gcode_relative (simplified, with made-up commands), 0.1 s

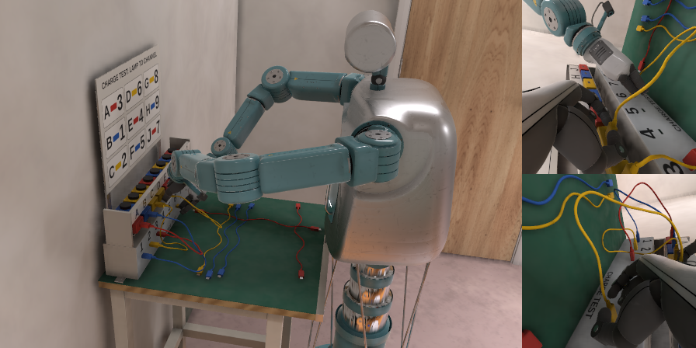R 590 -53 47, 59 -1 -81, 2 100 0, 9, tips 18 30 106, 18 64 108, 6 44 74. L 605 53 147, 58 -3 -81, 2 100 -3, 4, tips 20 -33 106, 20 -59 107, 7 -45 62. Base. Camera 155 1277 847, 13 -89 -43, -98 -17 5

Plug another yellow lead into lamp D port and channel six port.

T1 G91 G1 X0.0 Y0.0 Z0.0 A0.0 B0.0 C0.0 S2.0
T1 M100 (thumb) 1.0 5.3 -1.0
T1 M100 (index) 1.0 -5.4 -2.0
T1 M100 (middle) -0.2 0.3 -2.1
T2 G91 G1 X0.0 Y0.0 Z0.0 A0.0 B0.0 C0.0 S0.5
